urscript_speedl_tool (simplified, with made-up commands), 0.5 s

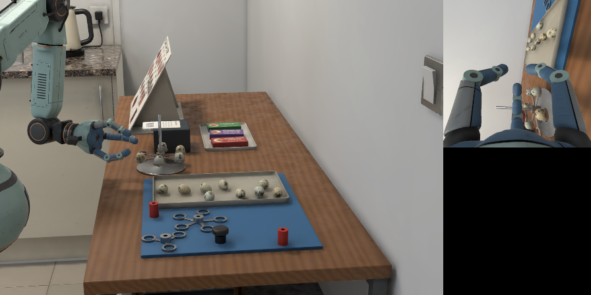R -250 521 1711, 94 4 -33, 8 94 34, 37, tips 0 -27 147, 23 13 147, -23 14 147. Base. Camera 637, 0 30 95, 100 1 0

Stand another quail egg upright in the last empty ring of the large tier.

speedl(in_tool([0.027, -0.068, 0.119, 0.43, 1.06, 0.95]), a=5)
rq_move(186)
set_thumb([0.000, 0.000, 0.000])
set_index([0.000, 0.000, 0.000])
set_middle([0.000, 0.000, 0.000])
set_base([0.000, 0.000, 0.000])
